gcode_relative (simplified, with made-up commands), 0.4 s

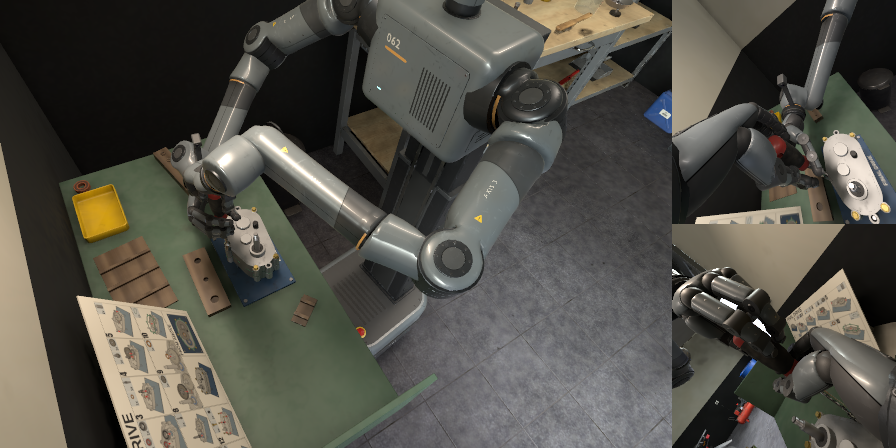R 503 -92 1082, -40 91 0, 92 40 0, 5, tips 17 36 124, 24 58 124, 6 57 124, -14 58 121. L 514 -115 1137, -1 0 -100, -13 99 0, 40, tips 17 -18 123, 26 -75 125, 6 -75 124, -13 -40 66. Base. Camera 698 392 1807, -42 -39 -82, -77 62 10

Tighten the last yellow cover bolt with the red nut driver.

T2 G91 G1 X0.3 Y-0.5 Z0.6 A0.0 B-0.2 C25.8 S40.4
